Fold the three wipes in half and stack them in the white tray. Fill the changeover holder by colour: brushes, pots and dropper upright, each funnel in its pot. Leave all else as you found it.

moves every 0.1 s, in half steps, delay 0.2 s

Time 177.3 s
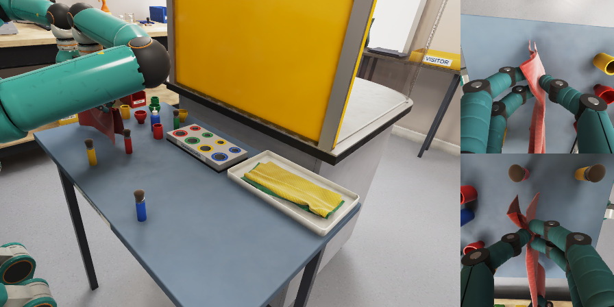C531 R418584449504600505431506427000t500484644i512498646m488499644e468537393 L388587481504600504569494572001t500511644i512487645m488498646e319530512

R505472506505500496500e496480495 L507472505505500496500
R508474506505500496500e495480497 L509472508506500495500
R509474508506500495500e496482495 L511474509506500495500
R512474511506500495500 L512474511506500495500
R515474511505500493500 L513474510506500495500
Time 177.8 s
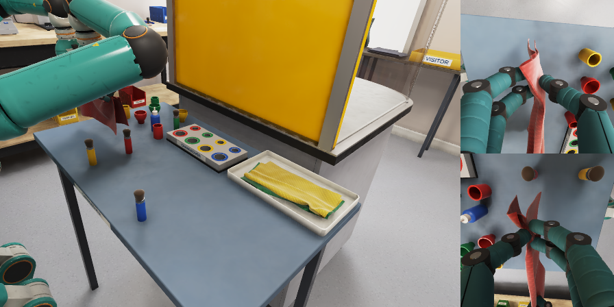C531 R420575451508599509432512428000t500484644i512498646m488499644e466532392 L390578483508599509568488572001t500511644i512487645m488498646e319527511

R515474511503500495500 L516474513505500493500
R516474513505500496500 L517474514505500493500
R518474516506500495500 L516474516505500496500e505486493
R520474517506500495500 L518476516505500496500e506484492
R520476517506502495500 L521476516506500495500
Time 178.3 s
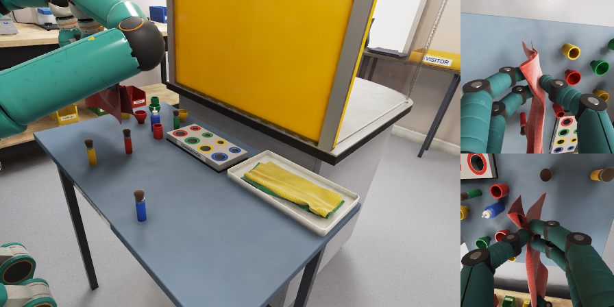C531 R424569454512598513432518428000t500484644i512498646m488499644e465529392 L394572486513598513568482571001t500511644i512487645m488498646e320525510

R521476516506500495500 L521476516506500495500
R521476516506500495500 L521476516506500495500
R521478516505500493500 L521478516506500495500
R515486511 L513486513
L504496505
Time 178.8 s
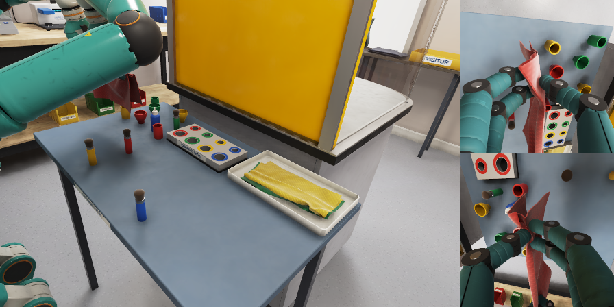C531 R430562459517597518433525430000t500484644i512498646m488499644e465526391 L400565491517597518567475570001t500511644i512487645m488498646e322522509

hold
hold
hold
hold
hold
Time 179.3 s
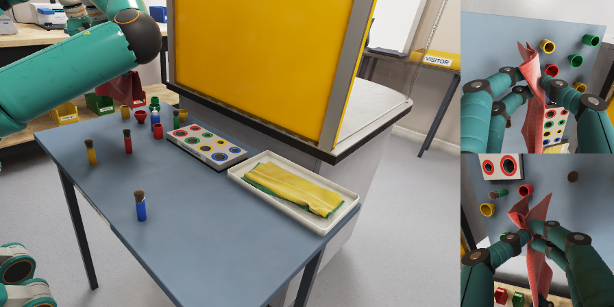C531 R431560460518597519434526430000t500484644i512498646m488499644e464526392 L401564492518597519567474570001t500511644i512487645m488498646e323521508

hold
hold
hold
hold
hold
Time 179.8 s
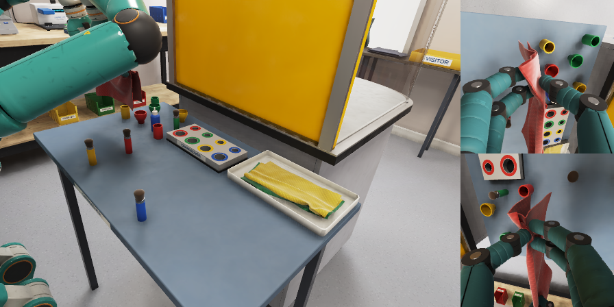C531 R431560460518597519434526430000t500484644i512498646m488499644e464526392 L401564492518597519567474570001t500511644i512487645m488498646e323521508

hold
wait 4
B500498500
B500495500
B500493500
B500490500
